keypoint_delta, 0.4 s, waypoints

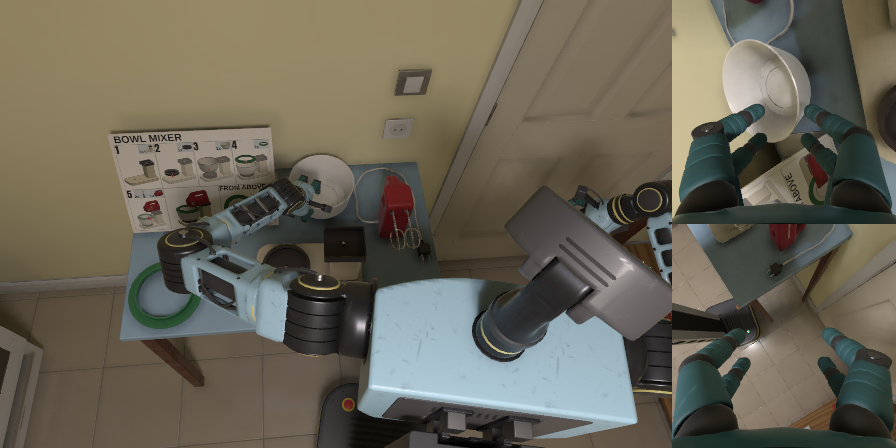R 554 931 517, -38 91 18, 45 0 89, 79, tips 18 -48 131, 19 48 131, -19 48 131, -19 -48 131. L -34 1085 680, 20 84 50, -31 54 -78, 40, tips 19 29 131, 19 -28 131, -19 -28 131, -19 28 131. Base. Camera 1244, 3 87 49, 100 -4 0

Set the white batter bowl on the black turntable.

R500500500498500497502500505t500500500i500500500m500500500r500500500 L504566510503492512495506491t500493501i500507501m500506500r500494500 B500500500
